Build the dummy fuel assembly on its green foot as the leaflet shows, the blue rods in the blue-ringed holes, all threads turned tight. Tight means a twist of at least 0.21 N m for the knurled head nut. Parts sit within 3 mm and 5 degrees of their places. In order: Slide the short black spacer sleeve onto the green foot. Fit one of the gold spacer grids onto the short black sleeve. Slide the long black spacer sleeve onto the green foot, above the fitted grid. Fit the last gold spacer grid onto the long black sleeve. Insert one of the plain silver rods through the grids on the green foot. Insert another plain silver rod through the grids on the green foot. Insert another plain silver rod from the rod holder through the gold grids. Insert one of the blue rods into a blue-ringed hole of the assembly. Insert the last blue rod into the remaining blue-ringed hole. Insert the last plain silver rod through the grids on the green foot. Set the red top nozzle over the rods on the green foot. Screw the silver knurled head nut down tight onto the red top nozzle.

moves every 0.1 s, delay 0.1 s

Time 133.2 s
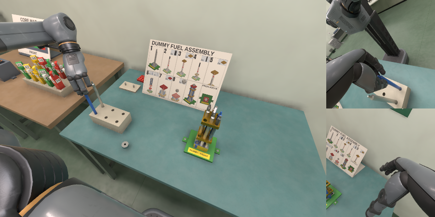C548 R600532312475597506522500598096t517487622i529606623m506607625r482607621e605507197 L418589359498600499454500589009t517466624i525440625m506440625r487460566e394525302 E522547

Lt500495500i499506500m500505500
Li499506500m500505500
Lt500496498i500502499m500501499
Lt501490496i500504498m500503498r500500498
Lt502483494i500506497m500505497r500500497
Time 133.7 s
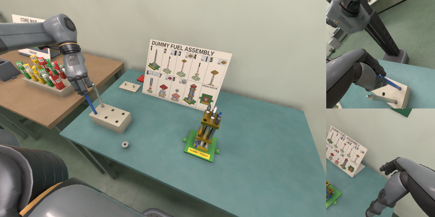C548 R600532312475597506522500598096t517487622i529606623m506607625r482607621e605507197 L417589359498600499454500589003t517464624i524443625m506443625r487460566e394526302 E522547

Lt502484494i499508497m500507496
L499498500r500500497
L498489501m500508496r500500497
L497478502
L498468502t501486495r500500497
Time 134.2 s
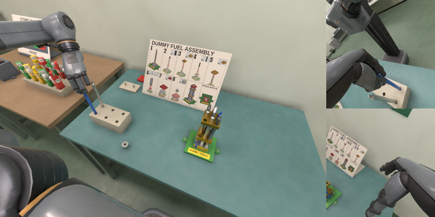C548 R600532312475597506522500598096t517487622i529606623m506607625r482607621e605507197 L417585359498600499454500589001t517462623i524444625m506443624r487460561e394525301 E522547

L502463500
L514463496500498500500
L526467492500496500500r500499498
L538473488500495500500
L544478485499494500500
